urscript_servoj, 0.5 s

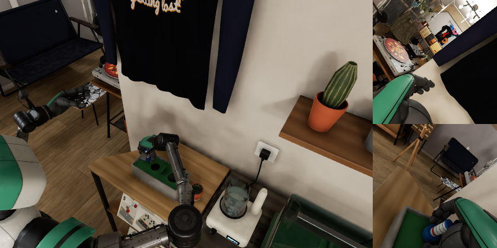R joints 104 51 -93 93 114 -55 -37, 558 -115 96, 3 5 -100, 31 95 6, 35, tips 16 22 124, 24 72 125, 7 72 125, -10 40 66, -21 39 60. L joints 36 20 -2 140 24 -71 106, 533 142 341, 60 -80 1, -79 -60 9, 96, tips 15 12 123, 21 -106 124, 4 -106 125, -13 -107 122, -28 -104 102. Torso joints 188. Base. Camera -16 -542 989, 65 29 -70, 44 -90 4
servoj([1.8173, 0.8868, -1.6258, 1.6294, 1.9980, -0.9540, -0.6522]) # right
rq_move(162) # right
set_thumb([0.016, 0.022, 0.124]) # right
set_index([0.024, 0.072, 0.125]) # right
set_middle([0.007, 0.072, 0.125]) # right
set_ring([-0.010, 0.040, 0.066]) # right
set_little([-0.021, 0.039, 0.060]) # right
servoj([0.6199, 0.3503, -0.0327, 2.4384, 0.4129, -1.2443, 1.8440]) # left
rq_move(0) # left
set_thumb([0.015, 0.012, 0.123]) # left
set_index([0.021, -0.106, 0.124]) # left
set_middle([0.004, -0.106, 0.125]) # left
set_ring([-0.013, -0.107, 0.122]) # left
set_little([-0.028, -0.104, 0.102]) # left
set_torso([0.188])
set_base([0.000, 0.000, 0.0000])

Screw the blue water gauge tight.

servoj([1.7198, 0.4846, -1.4627, 0.9859, 2.2055, -1.7102, -1.6803]) # right
set_thumb([0.015, 0.022, 0.124]) # right
set_middle([0.007, 0.073, 0.125]) # right
set_little([-0.021, 0.039, 0.059]) # right
servoj([0.6196, 0.3500, -0.0335, 2.4408, 0.4117, -1.2451, 1.8447]) # left
set_base([0.000, 0.000, -0.0002])
